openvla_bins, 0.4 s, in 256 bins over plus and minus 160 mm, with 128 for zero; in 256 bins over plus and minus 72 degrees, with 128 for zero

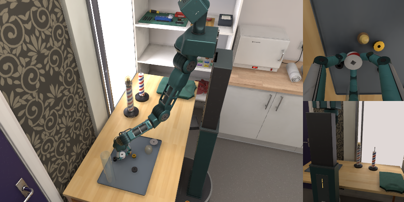R -200 367 1479, 1 76 64, 68 47 -57, 39, tips 0 -28 151, 24 14 151, -24 14 151. Base. Camera 1271, -1 -77 -64

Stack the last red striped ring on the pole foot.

101 60 151 130 142 138 42 128 123 131 134 131 132 123 131 132 128 128 128
